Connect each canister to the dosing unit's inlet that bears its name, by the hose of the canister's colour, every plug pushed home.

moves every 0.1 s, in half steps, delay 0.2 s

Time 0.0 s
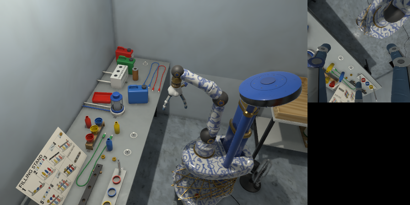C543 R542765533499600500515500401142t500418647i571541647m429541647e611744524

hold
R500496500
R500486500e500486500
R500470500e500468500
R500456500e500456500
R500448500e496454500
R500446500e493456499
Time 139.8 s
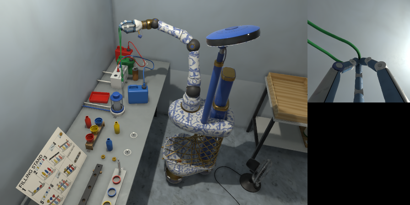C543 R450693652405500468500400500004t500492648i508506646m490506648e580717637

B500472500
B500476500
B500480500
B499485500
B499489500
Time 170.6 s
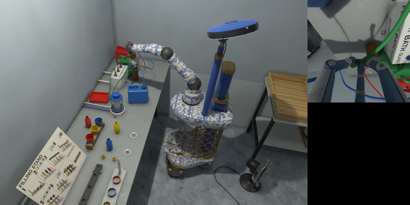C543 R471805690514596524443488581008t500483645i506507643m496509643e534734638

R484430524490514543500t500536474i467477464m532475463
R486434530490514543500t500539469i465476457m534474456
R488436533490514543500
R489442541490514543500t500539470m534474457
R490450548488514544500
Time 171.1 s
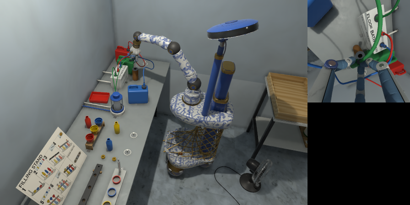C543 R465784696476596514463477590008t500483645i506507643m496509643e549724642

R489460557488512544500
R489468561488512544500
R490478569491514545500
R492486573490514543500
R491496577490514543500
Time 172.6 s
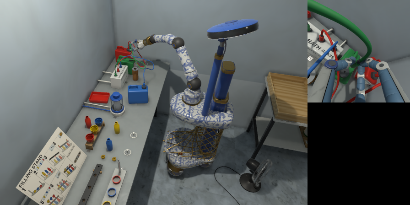C543 R455789741414549514508486599008t500484645i506507643m496509643e556733671

hold
Rt500533478i470479469m528477469
Rt500535476i469478467m530476466
Rt500538472i466476461m532474460
Rt500537473i466477462m532474461
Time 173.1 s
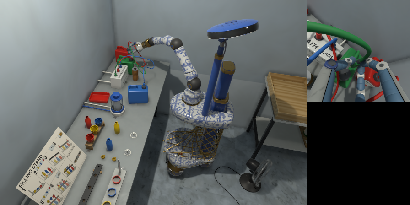C543 R453793742414549514508486599008t500483645i506507643m496509643e553736672

Rt500533478i470479470m528477469
Rt500530482i474481475m525479475
hold
Rt500530481
hold
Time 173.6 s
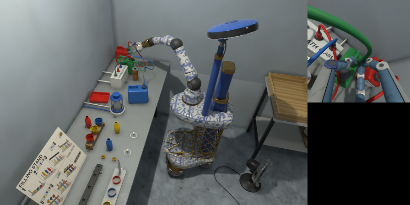C543 R453793742414549514508486599008t500483646i506507643m496509643e553736672

hold
hold
hold
hold
hold
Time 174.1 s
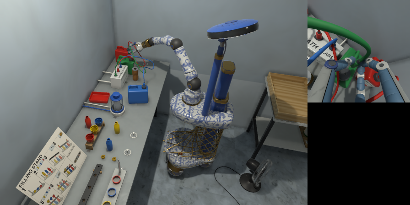C543 R453793742414549514508486599008t500483646i506507643m496509643e553736672

hold
hold
hold
hold
R502500499498500501500
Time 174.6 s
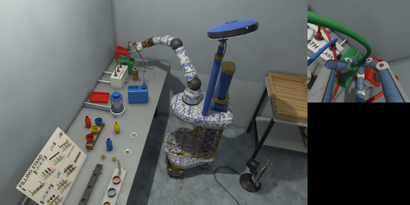C543 R453793742414549514508486599008t500483646i506507643m496509643e553736672

R508506503494502502500
R516514506491502504500
R519524509487502505500
R517528508487502505500
R513530505491502504500
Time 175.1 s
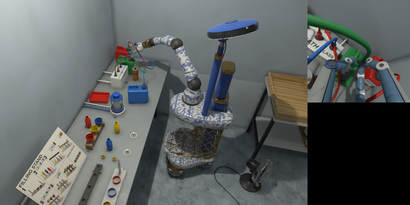C543 R454795742413548513509489599008t500483646i506507643m496509643e554736673

R507528501
R504522500498502501500
R503516501t500532479i472480472m527478472
R500512500t500535475i468478466m530476466
R500514500t500531480i472481473m526478473
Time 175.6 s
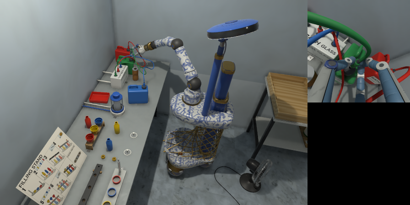C543 R457802744412546511511496599008t500483646i506507643m496509643e555738677

R500516500t500530481i473481475m525479475
R500516500
Rt500534477i470479469m528477469
R498512501t500537473i467477463m531475463
Rt500540469i464476457m533474457
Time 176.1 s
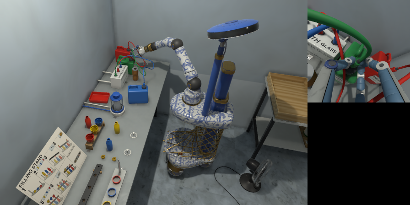C543 R457805744412546512511496599008t500483646i506507643m496509643e555739678

hold
hold
hold
hold
R499516498497500499500
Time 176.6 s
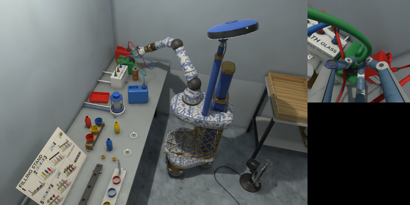C543 R457806744412546512511496599008t500483646i506507643m497509643e555740678

R499526498495500498500
R497534499495500498500
R497540499494500496500
R496536502495500498500
R501530502
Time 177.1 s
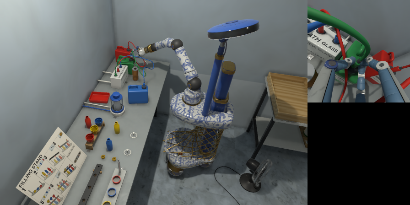C543 R457808743412546510511498599009t500484645i508507643m499510642e555741679

R504518500500500496500
R504504500504500494500
R506502500
hold
R506504500502498499500
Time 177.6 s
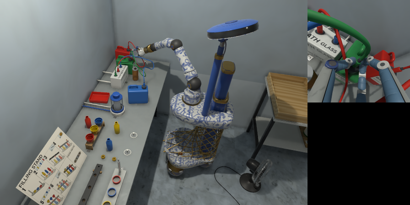C543 R456808743412546511511498599010t500485645i510507644m501511641e554741679

hold
hold
hold
R504504498499500498500
hold
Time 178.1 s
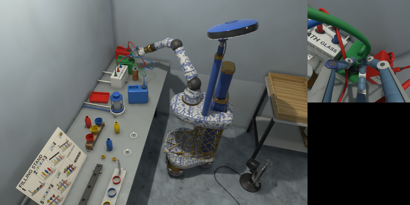C543 R457808744412546511511497599010t500485645i510507644m501511641e555741679

hold
R503502497t500534475i463477462m527476465
R501500497t500518489i479486484m514485485
Rt500497499i503500499m490500501
Rt500489502i513505503m479506505
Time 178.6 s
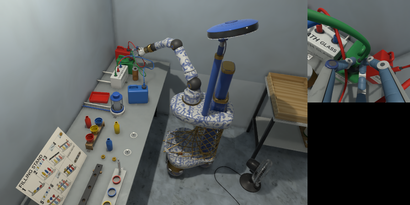C543 R457808744412547511511498599010t500485645i510508644m501511641e554741679

R500500496t500488502i514506503m480506505
R500498496t500490502i515505503m481502505
Rt500497501i508503502m491499502
Ri501500500m496499501
Rt500501500i498499500m495498501
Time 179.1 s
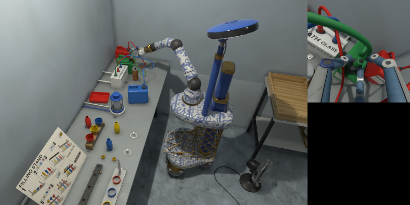C543 R457807743412547511511498599037t500473647i525514647m481515646e555741679

Ri497499499
Rm494498501
Rm494498501
Rm493498501
R500502500500500500500m492498502
hold
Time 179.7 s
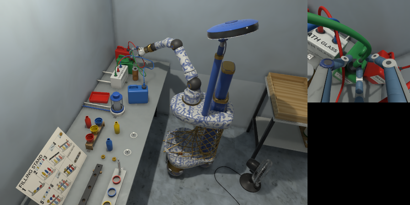C543 R457807744412547511511497599035t500474647i523513646m480513646e555741679

R506494498m491499502
R516480497
R535462496m492500502
R552446493m500501500
R564440492m504502499
R568442491m505501499
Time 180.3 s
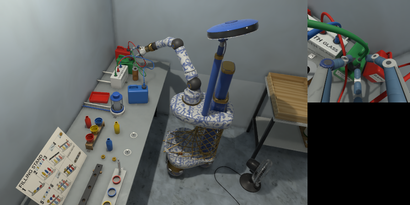C543 R462802743412547511511497599039t500474647i523513646m472512648e559735675

R572448491
R574450490
R570456492m501500500
R562464493
R550472494
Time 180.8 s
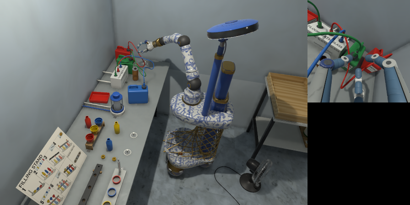C543 R478789741412547511511497599037t500474647i523513646m476513647e568726668

R534480494
R519490499
R507496501
hold
hold
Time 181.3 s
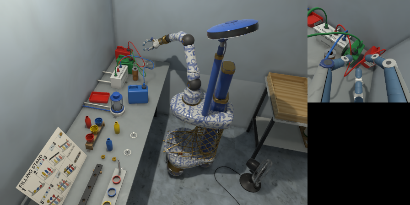C543 R490783739412547511511497599037t500474647i523513646m477513647e573722664

hold
hold
hold
hold
hold
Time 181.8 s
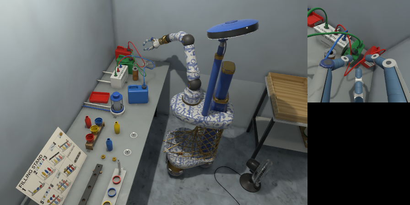C543 R490783740412547511510497599037t500474647i523513646m477513647e573722664

hold
hold
hold
hold
hold
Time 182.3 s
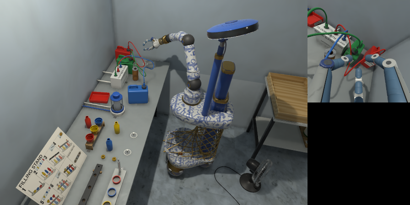C543 R490783740412547511510497599037t500474647i523513646m477513647e573722664

done
